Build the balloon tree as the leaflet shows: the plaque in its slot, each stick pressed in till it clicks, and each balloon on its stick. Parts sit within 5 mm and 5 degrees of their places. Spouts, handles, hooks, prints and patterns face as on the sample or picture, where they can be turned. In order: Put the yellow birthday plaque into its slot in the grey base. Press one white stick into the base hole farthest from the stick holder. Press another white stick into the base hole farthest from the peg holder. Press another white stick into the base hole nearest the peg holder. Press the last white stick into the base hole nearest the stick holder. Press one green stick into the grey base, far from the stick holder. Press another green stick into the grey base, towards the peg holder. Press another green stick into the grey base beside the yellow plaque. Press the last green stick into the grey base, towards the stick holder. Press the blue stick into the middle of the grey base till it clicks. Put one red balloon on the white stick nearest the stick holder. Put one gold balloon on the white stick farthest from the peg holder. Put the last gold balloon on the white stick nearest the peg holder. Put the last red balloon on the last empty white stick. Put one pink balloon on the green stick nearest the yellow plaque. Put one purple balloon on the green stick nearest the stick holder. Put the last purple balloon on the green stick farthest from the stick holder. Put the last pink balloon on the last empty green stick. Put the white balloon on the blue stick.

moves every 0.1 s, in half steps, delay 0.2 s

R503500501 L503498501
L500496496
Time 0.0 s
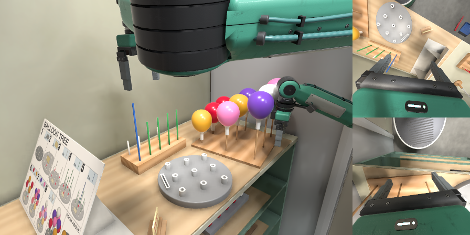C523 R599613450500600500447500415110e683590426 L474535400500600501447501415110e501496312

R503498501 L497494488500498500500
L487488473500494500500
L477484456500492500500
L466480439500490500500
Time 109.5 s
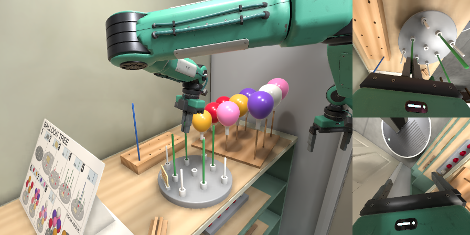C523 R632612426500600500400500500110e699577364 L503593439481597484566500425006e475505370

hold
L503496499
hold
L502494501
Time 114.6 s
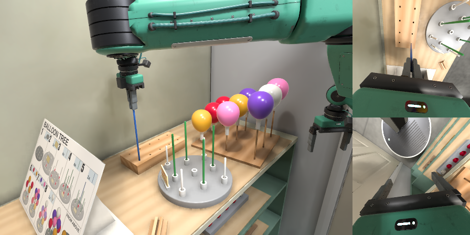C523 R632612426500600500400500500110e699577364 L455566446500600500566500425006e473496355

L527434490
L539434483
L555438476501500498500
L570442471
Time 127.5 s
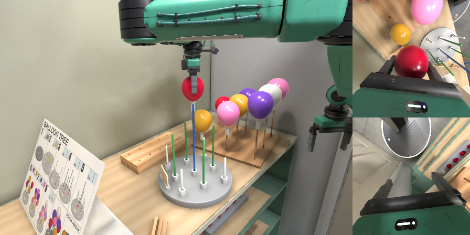C523 R632612426500600500400500500110e699577364 L510563469500600501499501400082e478496382

L441520413500510500500
L444526417499510502500
L445532423499508502500
L449538427500508500500e499502430
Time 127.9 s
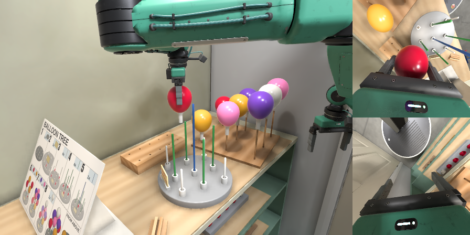C523 R632612426500600500400500500110e699577364 L495569448500600500491500400082e474497361

L460538440500508500500
L470532455500506500500
L482524471
L491514483499502502500
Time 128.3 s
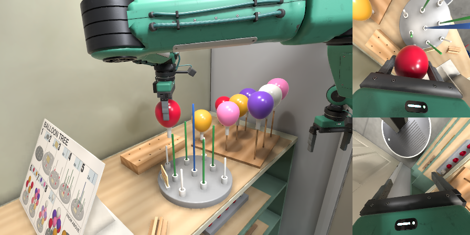C523 R632612426500600500400500500110e699577364 L486577437500600501486501401082e474498347

L496506491
L500500496
hold
hold
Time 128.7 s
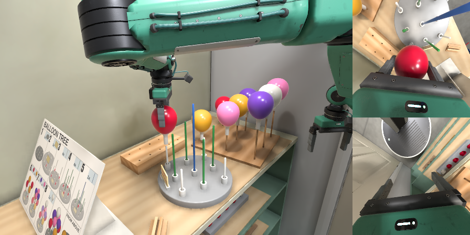C523 R632612426500600500400500500110e699577364 L484579434500600500485500401082e474499345

hold
L503500499
L503504499
L501508498
L501508498503500499500
L501506498
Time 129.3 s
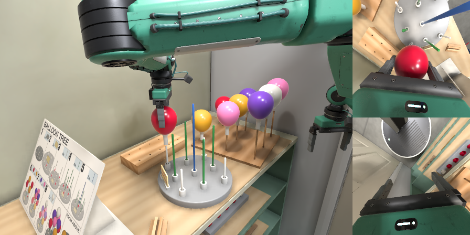C523 R632612426500600500400500500110e699577364 L484580434500600500485500401082e474499345

L503506499
L503508499
L503508499
L503508499
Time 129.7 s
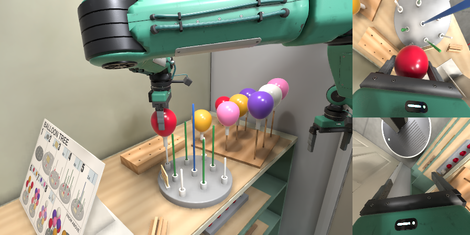C523 R632612426500600500400500500110e699577364 L484582434500600501485501401082e474500345

L503508499
L503510499
L503510499
L503510499
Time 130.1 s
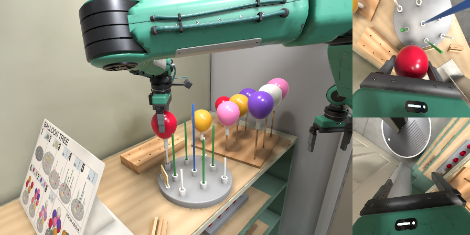C523 R632612426500600500400500500110e699577364 L484584434500600501485501401082e474501345

L503510499
L503510499
L503508499
L503508499
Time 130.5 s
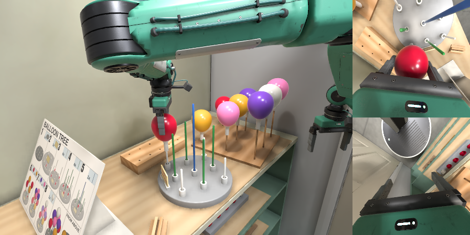C523 R632612426500600500400500500110e699577364 L484587434500600501485501401082e474502346

L503510499
L503514499
L503498499
hold
